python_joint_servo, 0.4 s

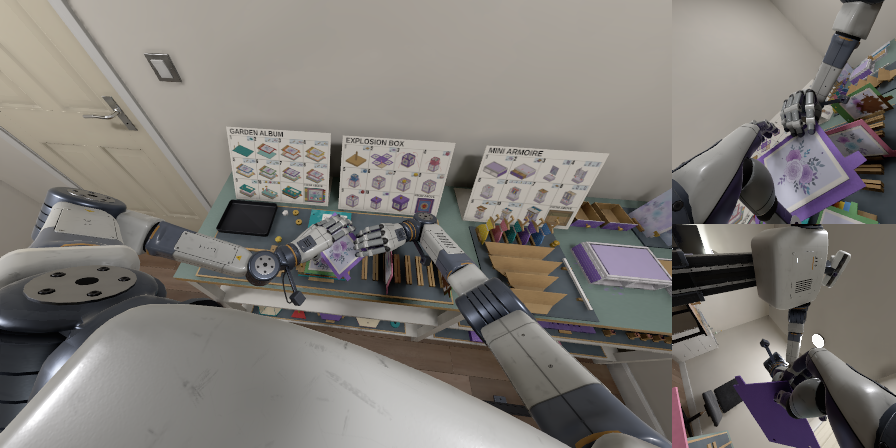R joints 45 0 -55 31 133 -111 -139, 424 70 206, -44 82 -36, -59 4 81, 0, tips 16 42 124, 22 57 126, 2 54 125, -13 51 121, -28 51 109. L joints 43 65 -101 127 -57 -43 106, 420 145 200, 55 -25 -80, -64 48 -60, 96, tips 15 29 113, 21 -122 113, 4 -123 114, -12 -123 111, -28 -118 92. Torso joints 820. Base. Head 21 55. Camera 117 26 771, 54 20 -82, 36 -93 0
right.servo_j([0.790, -0.004, -0.960, 0.539, 2.317, -1.945, -2.428])
right.gripper.move(0.000)
right.move_thumb(0.016, 0.042, 0.124)
right.move_index(0.022, 0.057, 0.126)
right.move_middle(0.002, 0.054, 0.125)
right.move_ring(-0.013, 0.051, 0.121)
right.move_little(-0.028, 0.051, 0.109)
left.servo_j([0.756, 1.141, -1.762, 2.208, -0.989, -0.757, 1.845])
left.gripper.move(0.096)
left.move_thumb(0.015, 0.029, 0.113)
left.move_index(0.021, -0.122, 0.113)
left.move_middle(0.004, -0.123, 0.114)
left.move_ring(-0.012, -0.123, 0.111)
left.move_little(-0.028, -0.118, 0.092)
torso.move(0.820)
base.move(0.000, 0.000, 0.000)
head.move(0.364, 0.958)

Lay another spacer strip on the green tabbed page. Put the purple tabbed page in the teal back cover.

right.servo_j([0.790, -0.003, -0.959, 0.540, 2.317, -1.945, -2.428])
right.move_thumb(0.014, 0.081, 0.101)
right.move_index(0.019, 0.029, 0.110)
right.move_middle(0.005, 0.041, 0.118)
right.move_ring(-0.012, 0.048, 0.120)
right.move_little(-0.028, 0.052, 0.109)
left.servo_j([0.755, 1.088, -1.744, 2.119, -0.978, -0.700, 1.887])
left.move_thumb(0.015, 0.026, 0.115)
left.move_index(0.021, -0.122, 0.114)
left.move_middle(0.004, -0.122, 0.115)
left.move_ring(-0.012, -0.121, 0.113)
left.move_little(-0.028, -0.117, 0.092)
head.move(0.363, 0.958)
